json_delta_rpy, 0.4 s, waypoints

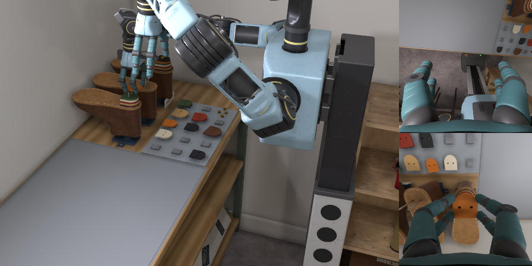R 588 -188 223, 0 0 -100, 8 100 0, 32, tips 19 -24 130, 19 24 131, -19 29 131, -19 -29 131. L 404 139 484, 0 0 -100, 0 -100 0, 112, tips 19 66 131, 19 -66 131, -19 -66 131, -19 66 131. Base. Camera -43 1357 1088, 21 -82 -54, -97 -26 2

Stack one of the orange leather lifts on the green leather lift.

{"right": {"position": {"x": 18.3, "y": -1.6, "z": -17.0}, "rotation": {"roll": -0.2, "pitch": -0.5, "yaw": 0.0}, "grip": 0.16, "thumb": {"thumb_x": -0.4, "thumb_y": 7.9, "thumb_z": -2.2}, "index": {"index_x": 0.0, "index_y": -12.3, "index_z": -3.6}, "middle": {"middle_x": 0.0, "middle_y": -14.8, "middle_z": -3.9}, "ring": {"ring_x": 0.0, "ring_y": 13.5, "ring_z": -3.5}}, "left": {"position": {"x": -0.4, "y": 0.2, "z": 0.1}}, "base": {"forward": 0.0, "left": 0.2, "turn_left": 0.0}}
